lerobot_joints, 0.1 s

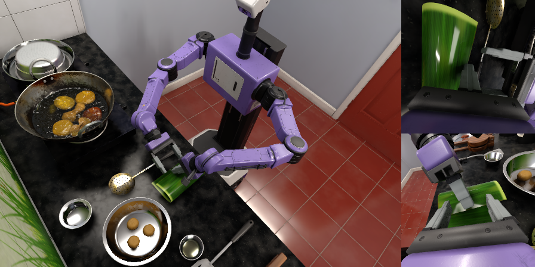R joints 88 -6 97 36 117 68 -84, 613 198 92, -5 87 -49, 100 5 0, 80. L joints 100 58 84 89 96 72 15, 608 219 68, 29 -54 -79, 5 -82 57, 0. Torso joints 671. Camera 954 605 1033, -45 -39 -80, -75 65 12
{"right_j1.pos": 88.3, "right_j2.pos": -6.2, "right_j3.pos": 96.9, "right_j4.pos": 36.2, "right_j5.pos": 117.0, "right_j6.pos": 68.5, "right_j7.pos": -84.3, "right_grip.pos": 86, "left_j1.pos": 99.9, "left_j2.pos": 58.3, "left_j3.pos": 84.4, "left_j4.pos": 89.3, "left_j5.pos": 96.1, "left_j6.pos": 71.7, "left_j7.pos": 14.5, "left_grip.pos": 0, "t1.pos": 671.2}

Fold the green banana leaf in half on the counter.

{"right_j1.pos": 87.6, "right_j2.pos": -16.0, "right_j3.pos": 98.0, "right_j4.pos": 21.6, "right_j5.pos": 117.9, "right_j6.pos": 72.3, "right_j7.pos": -91.6, "right_grip.pos": 86, "left_j1.pos": 99.9, "left_j2.pos": 58.2, "left_j3.pos": 84.4, "left_j4.pos": 89.3, "left_j5.pos": 96.1, "left_j6.pos": 71.7, "left_j7.pos": 14.5, "left_grip.pos": 0, "t1.pos": 671.2}
